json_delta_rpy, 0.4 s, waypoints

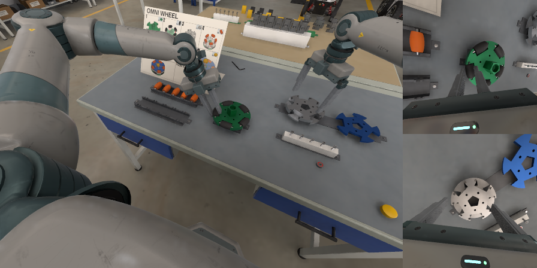R 777 -114 78, 0 0 -100, -70 -72 0, 128. L 571 200 52, 13 -39 -91, 28 -87 41, 25. Base. Camera 123 35 525, 54 27 -80, 45 -89 0

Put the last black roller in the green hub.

{"right": {"position": {"x": 2.0, "y": -0.1, "z": -7.3}}, "left": {"position": {"x": -0.8, "y": 0.0, "z": -0.1}, "grip": 0.27}}
